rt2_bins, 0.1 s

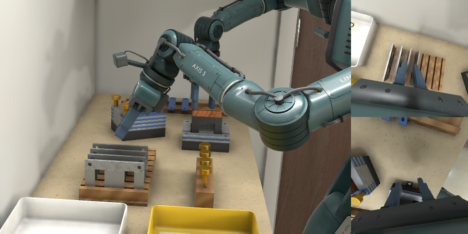R 338 -377 76, 1 0 -100, -96 -29 -1, 42. L 578 -29 132, 49 -9 -87, -17 -99 0, 17. Base. Camera 646 1118 553, -15 -94 -32, -99 14 5

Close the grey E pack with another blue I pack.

0 129 119 127 128 128 164 186 128 127 127 128 128 128 216 128 128 128
